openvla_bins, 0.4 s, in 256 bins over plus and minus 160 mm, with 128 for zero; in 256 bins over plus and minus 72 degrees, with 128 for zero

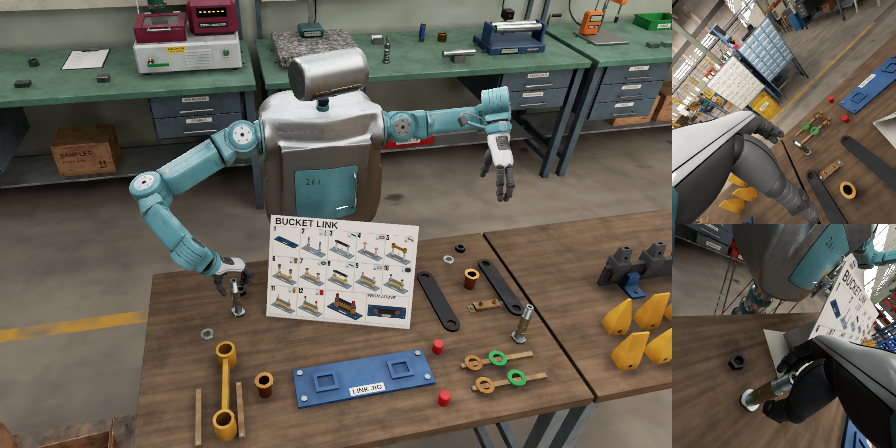R -290 181 1396, -2 79 62, 82 -34 46, 44, tips 15 17 124, 24 76 126, 7 76 125. L 425 -106 1334, -2 79 62, -20 -61 77, 96, tips 15 12 123, 21 -106 124, 4 -106 125. Base. Camera 1118, 2 -79 -62

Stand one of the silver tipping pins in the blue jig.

128 138 136 128 128 128 118 128 128 128 128 128 128 128 128 128 128 128 128 128 128 128 255 128 128 128 128 128 128 128 128 128 128 128 128
